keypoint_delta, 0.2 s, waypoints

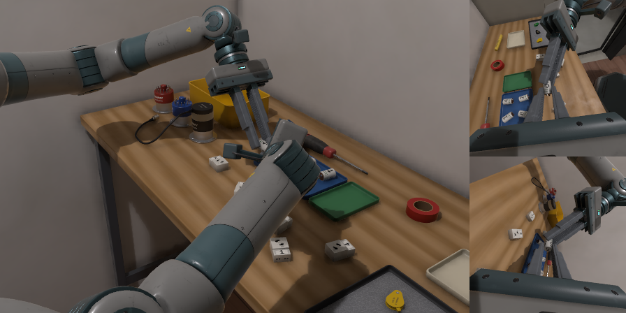R 71 464 861, -4 37 93, 38 -85 36, 20. L 56 463 893, 32 76 -57, -87 -1 -50, 20. Camera 1392, 0 49 87, 100 -1 0

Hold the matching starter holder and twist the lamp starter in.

R500500500508483507493516493 L500500500517500510483500490
